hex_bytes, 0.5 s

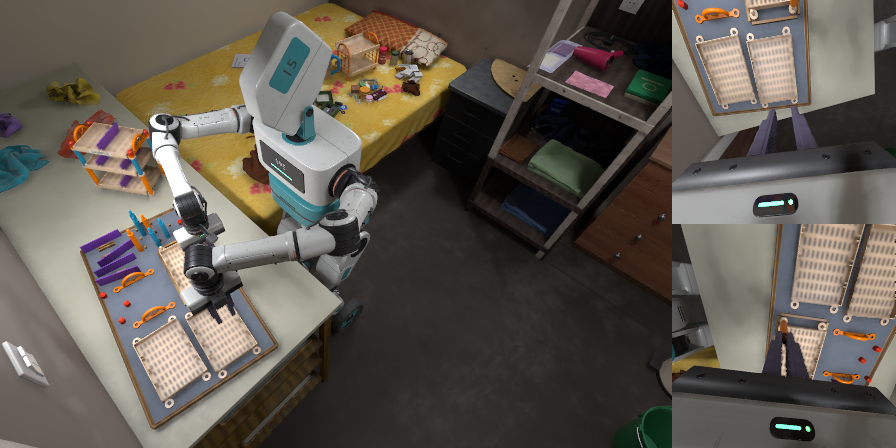R -361 1043 643, 0 100 0, -81 0 -59, 7. L -263 956 417, 0 100 0, 79 0 61, 27. Base. Camera 1218, 2 80 60, 100 -3 0

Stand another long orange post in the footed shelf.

804800901800800800FFF800800800800800800C92800800800
